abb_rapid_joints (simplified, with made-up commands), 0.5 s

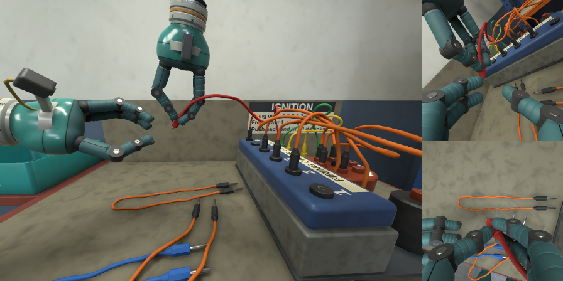R joints 121 40 -90 90 -75 67 -27, 502 40 1054, 20 19 -96, 22 -97 -14, 0, tips 0 -7 143, 12 7 146, -12 10 148. L joints 26 46 -9 120 92 -42 9, 471 99 1027, 45 -88 -15, -66 -21 -72, 24, tips 0 21 145, 12 -20 147, -12 -20 146. Torso joints 469. Base. Head -4 13. Camera 201 -7 1070, 97 -7 -23, -7 -100 0
T_ROB_R: MoveAbsJ [121.2,39.5,-90.2,89.7,-74.6,67.4,-27.4], v10, fine, tool0;
T_ROB_R: g_MoveTo 0.0;
T_ROB_R: Set_thumb [0.0,-7.3,143.4];
T_ROB_R: Set_index [11.5,7.0,146.3];
T_ROB_R: Set_middle [-11.5,9.6,147.8];
T_ROB_L: MoveAbsJ [25.9,46.0,-9.4,120.5,91.8,-42.0,9.1], v10, fine, tool0;
T_ROB_L: g_MoveTo 24.1;
T_ROB_L: Set_thumb [0.0,21.1,145.5];
T_ROB_L: Set_index [11.5,-20.2,146.7];
T_ROB_L: Set_middle [-11.5,-20.1,146.3];
Set_torso [468.6];
Set_base [0.0,0.0,0.0];
Set_head [-4.3,13.4];

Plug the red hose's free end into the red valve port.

T_ROB_R: MoveAbsJ [127.0,39.4,-86.6,68.0,-62.7,94.0,-50.0], v300, fine, tool0;
T_ROB_R: Set_thumb [0.0,12.5,131.9];
T_ROB_R: Set_index [11.5,-11.4,137.0];
T_ROB_R: Set_middle [-11.5,-13.9,136.1];
T_ROB_L: MoveAbsJ [38.7,56.6,-19.2,128.6,76.3,-53.9,0.3], v150, fine, tool0;
T_ROB_L: g_MoveTo 24.0;
T_ROB_L: Set_thumb [0.0,21.0,145.5];
T_ROB_L: Set_index [11.5,-20.1,146.7];
T_ROB_L: Set_middle [-11.5,-19.9,146.3];
